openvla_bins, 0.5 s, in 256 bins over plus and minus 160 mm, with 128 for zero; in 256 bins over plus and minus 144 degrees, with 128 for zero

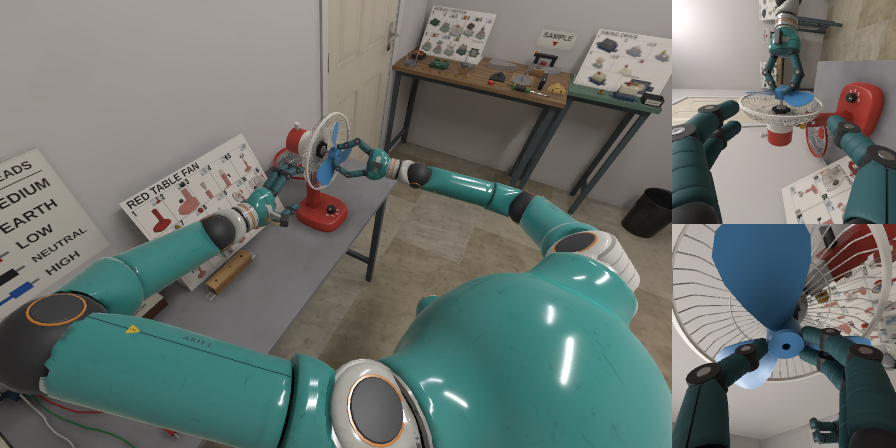R 11 -204 930, -95 -28 15, -25 95 21, 30, tips 0 -23 145, 12 24 146, -12 23 146. L -100 -84 757, 55 -44 71, -11 80 59, 90, tips 0 54 146, 12 -53 147, -12 -53 147. Base. Camera 796, 2 -70 -71

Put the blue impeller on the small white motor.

119 124 133 128 128 129 29 128 128 128 128 128 128 128 128 128 128 128 128 128 128 128 182 128 128 128 128 128 128 128 128 128 128 128 128
